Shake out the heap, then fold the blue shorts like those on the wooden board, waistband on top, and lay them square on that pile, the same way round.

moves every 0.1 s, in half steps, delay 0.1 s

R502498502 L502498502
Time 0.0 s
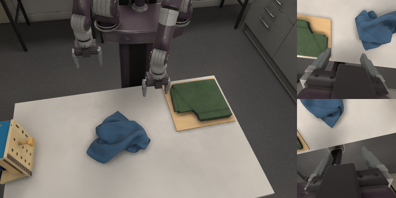C554 R435705448500600500401500483094e445591488 L513723424500600499402500483094e527615470

hold
L504498503 B500499500
L508498503 B500497500
L509498505 B500496500
L509498505 B500495500
L512498504 B500494500
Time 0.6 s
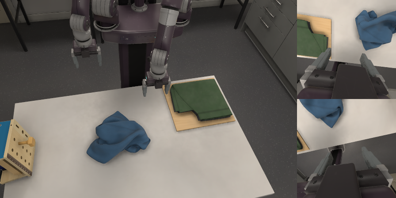C554 R434705447500600500401500483094e443591487 L513723424500600499402500483094e526615470

L516500504 B500492500
L520500505 B500491500
L520498505 B500490500
L521498507 B500490500
L523498507 B500489500
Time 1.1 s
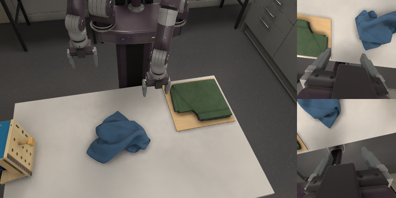C554 R429705446500600500401500483094e439591486 L513723424500600499402500483094e524614469

L527498506 B500487500
L527498508 B500486500
L527498508 B500486500
L529498508 B500485500
L531498506 B500485500
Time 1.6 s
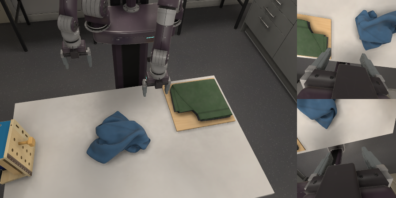C554 R421705445500600500401500483094e431591485 L513723424500600499402500483094e521613468

L531498508 B500484500
L533498509 B500484500
L533498509 B500483500
L535498507 B500483500
L533498507 B500483500
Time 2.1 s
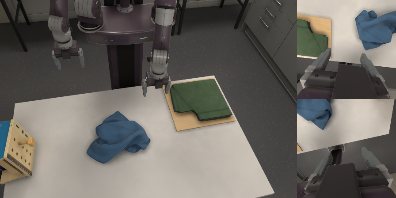C554 R412705443500600500401500483094e423591483 L514723424500600499402500483094e517611467

L535498509 B500483500
L535500509 B500483500
L533500509 B500483500
L533498509 B500483500
L533498509 B500484500
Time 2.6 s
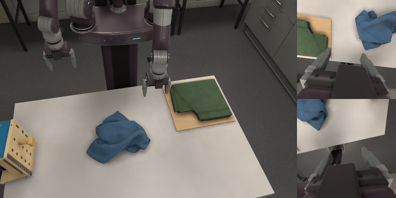C554 R403705442500600500401500483094e414591482 L513723424500600499402500483094e513611466

L531498508 B500484500
L531498508 B500484500
L529498506 B500485501
L527498506 B500486501
L527498508 B500487500
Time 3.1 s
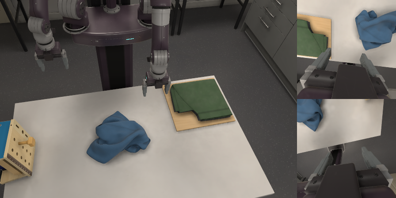C554 R396705440500600500402500483094e406591480 L513723424500600499402500482094e510610466

L525500508 B500488500
L525500506 B500488500
L522498505 B500489500
L520498505 B500490500
L517498506 B500492500
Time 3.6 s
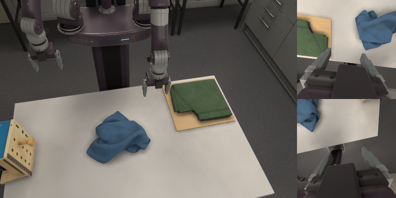C554 R390705439500600500402500483094e400591479 L514723424500600499402500482094e507610465

L515498506 B500493500
L514498504 B500494500
L512500504 B500494500
L508500503 B500496500
L504498503 B500498500
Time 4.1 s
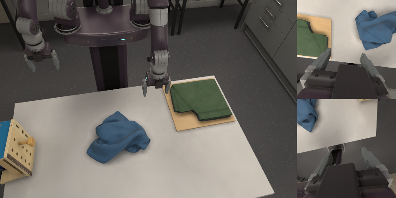C554 R387705439500600500402500483094e396591478 L513723424500600499402500482094e506610465

hold
hold
hold
hold
hold
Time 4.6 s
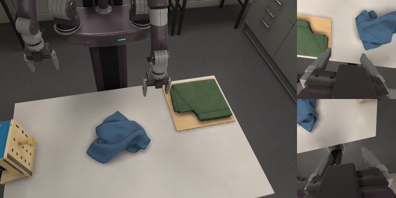C554 R387705439500600500402500483094e396591478 L514723424500600499402500482094e505610465

L492522483498496500481
L485546464494494499500
L482556455494492497500
L482556455494492497500
L482554455492492499500
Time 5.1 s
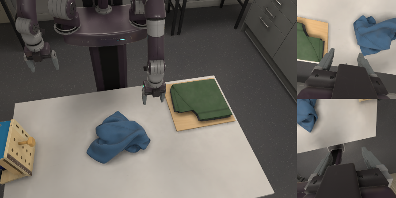C554 R387705438500600500402500483094e396591478 L510735414502600496403501476075e504620457

L484554455492492499500
L484554457492492499500
L482556457492492499500
L482556455492492499500
L482554455492492499500
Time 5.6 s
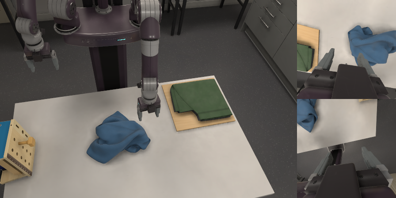C554 R387705439500600500402500483094e396591479 L506749402503600491405501470075e501635448

L484554455492492499500
L483550459492494499500
L489530474494496499500
L497510492
hold
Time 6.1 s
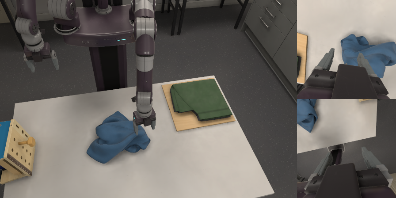C554 R387705439500600500402500483094e396591479 L502759394505599487406500465075e498647443

hold
hold
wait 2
L500496502
hold
hold
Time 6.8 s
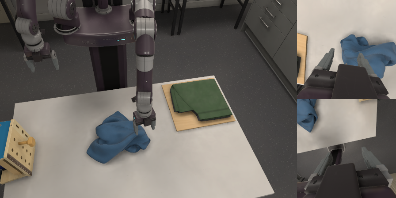C554 R387705439500600500402500483094e396591479 L502759394505599487406500465075e498647443

L502498502
hold
L502508500
L500528500
L500540498
L500544498
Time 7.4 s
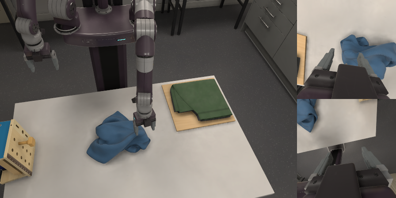C554 R387705439500600500402500483094e396591479 L502764393505599487406500465075e498652442

L500544498
L500544500
L500542500
L500542498
L500534498
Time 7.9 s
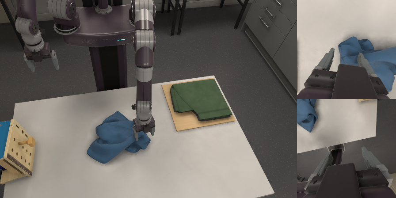C554 R387705439500600500402500483094e396591479 L502775392505599487406500465075e498664441

hold
hold
hold
L500502502500500498480
hold
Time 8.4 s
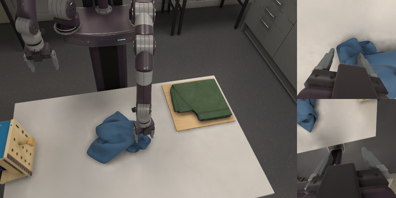C554 R387705439500600500402500483094e396591479 L502778392504599487406500465075e498666441

hold
hold
L501500504500500500490
L501500504500500500490
L501498504500500500490
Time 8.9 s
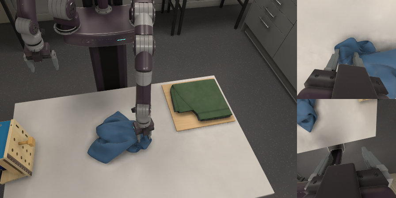C554 R387705439500600500402500483094e396591479 L502778392505599487406500465045e498666441

hold
L502500502500500498497
hold
L502500502500500500490
L502498502500500500490
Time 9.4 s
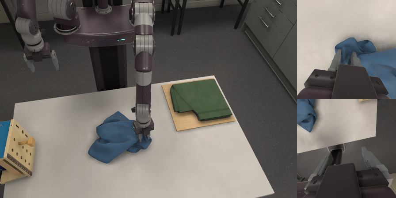C554 R387705439500600500402500483094e396591479 L502778392505599487406500465023e498666441

L502498502500500500490
L502500502500500500490
L502500502500500500492
hold
hold
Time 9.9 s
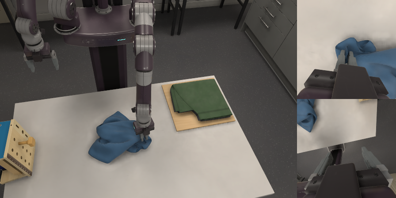C554 R387705439500600500402500483094e396591479 L502778392505599487406500465007e498666441

hold
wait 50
L498474502498502500500
L494448503496504497500
L490434503496506497500
L490434503496506499500
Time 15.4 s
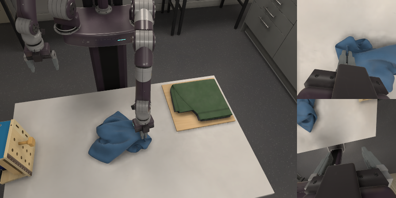C554 R387705439500600500402500483094e396591479 L501770392505599485405500468007e497657442

L490432503496506499500
L489430505496506499500
L487428504496506497500
L488426502496506497500
L486422502492508499500
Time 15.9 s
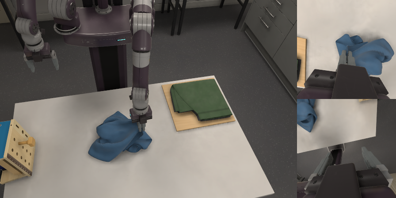C554 R387705439500600500402500483094e396591479 L497750393506598479403500474007e495640446

L486422502486510500500
L484420502484510500500
L484420502484510500500
L484418502484512502500
L482416499484512502500
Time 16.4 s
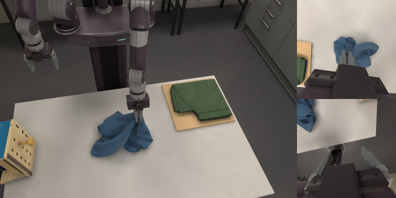C554 R387705439500600500402500483094e396591479 L493731393503594465402497483007e493622456

L480414501484512500500
L480414501484510500500
L480412501484510500500
L479414503484512500500
L477410503484512500500
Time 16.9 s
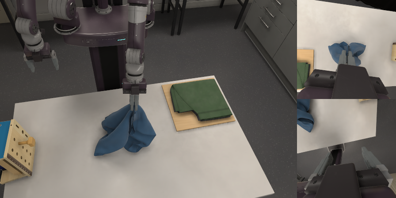C554 R387705439500600500402500483094e396591478 L487706394499586450400496495007e492607469

L475408503484512500500
L473408502484512500500
L473404502482510501500
L473402502482510501500
L473402502484512500500
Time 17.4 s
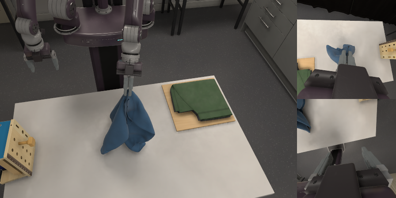C554 R387705439500600500402500483094e396591478 L481681394493577437400496506007e491596484

L471400504484512500500
L471398504484512502500
L469396504484512502500
L469394504482512499500
L469394506482512499500
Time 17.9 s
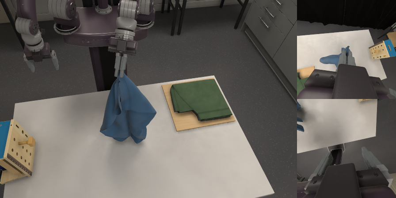C554 R387705439500600500402500483094e396591478 L473654395486567427402498517007e492589499

L469394506484510500500
L467392505484510502500
L469398506484512502500
L481434505490508501500
hold
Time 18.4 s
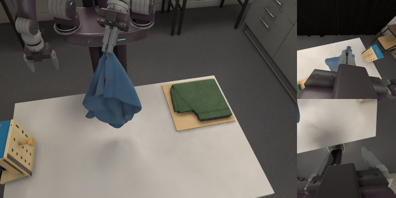C554 R387705439500600500402500483094e396591478 L466632396480558421403500525007e492586508

hold
hold
L502498502
hold
L501496504498500500500
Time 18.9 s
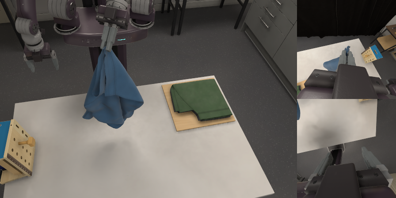C554 R387705439500600500402500483094e396591478 L466632396479558421403500525007e492586508

hold
hold
hold
hold
hold
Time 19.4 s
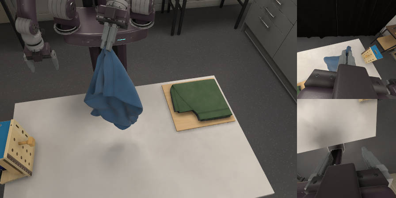C554 R387705439500600500402500483094e396591478 L466632396480557421403500525007e492586508

hold
hold
hold
hold
hold
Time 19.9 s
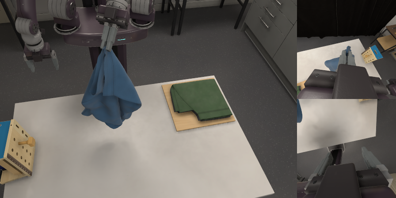C554 R387705439500600500402500483094e396591478 L466632396480557421403500525007e492586508

hold
hold
hold
hold
hold
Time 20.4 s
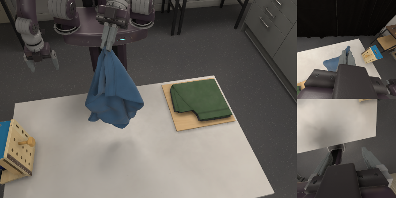C554 R387705439500600500402500483094e396591478 L466632396480557421403500525007e492586508

L500436500485500504500
L498404498477500507500
L501522506508500499500
L503644510540500489500
L502536500508500497500
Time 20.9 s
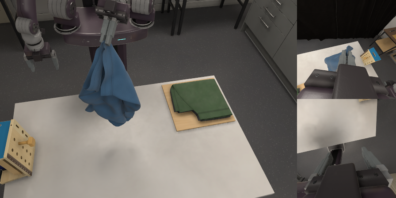C554 R387705439500600500402500483094e396591478 L466639396481564425403500525007e492587505

L499376494466500509500
L501462508492500503500
L503616519532500490500
L502534502508500497500
L499382490469500508500
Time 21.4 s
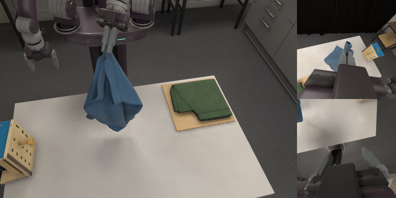C554 R387705438500600500402500483094e396591479 L466629395479556420403500525007e492587507

L502464502492500503500
L504636517538500491500
L503642510538500491500
L502556502515500496500
hold
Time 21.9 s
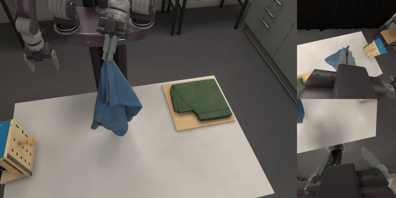C554 R387705438500600500402500483094e396591478 L466645396482568429403500525007e491588502

L501496506
hold
hold
L502498502
hold
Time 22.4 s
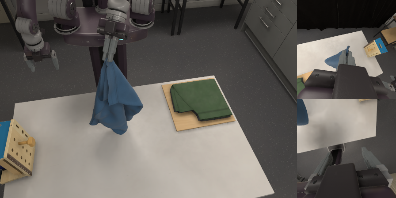C554 R387705439500600500402500483094e396591478 L466645397482568429403500525007e491588502

hold
hold
hold
hold
hold
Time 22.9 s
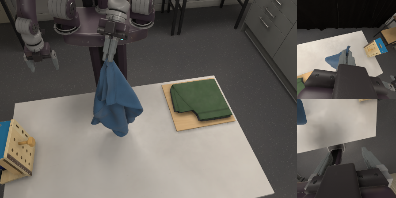C554 R387705439500600500402500483094e396591478 L466645397482568429403500525007e491588502

hold
hold
hold
hold
hold
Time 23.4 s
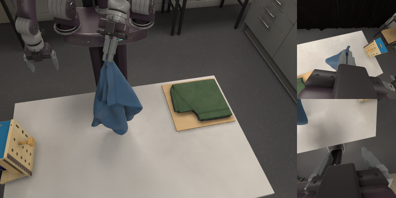C554 R387705439500600500402500483094e396591478 L466645397482568429403500525007e491588502

hold
hold
hold
hold
hold
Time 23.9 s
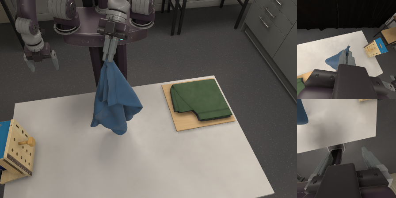C554 R387705439500600500402500483094e396591478 L466645397482568429403500525007e491588502

hold
hold
hold
hold
hold
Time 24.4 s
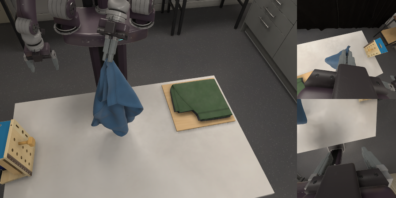C554 R387705439500600500402500483094e396591478 L466645397482568429403500525007e491588502

hold
hold
hold
hold
hold
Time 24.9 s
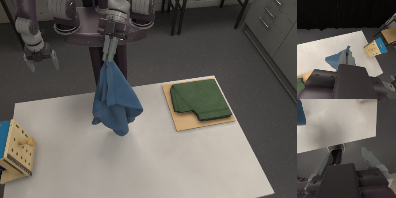C554 R387705439500600500402500483094e396591478 L466645397482568429403500525007e491588502

hold
hold
hold
hold
hold
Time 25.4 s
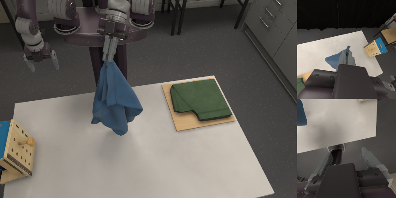C554 R387705439500600500402500483094e396591478 L466645397482568429403500525007e491588502

hold
hold
hold
hold
hold
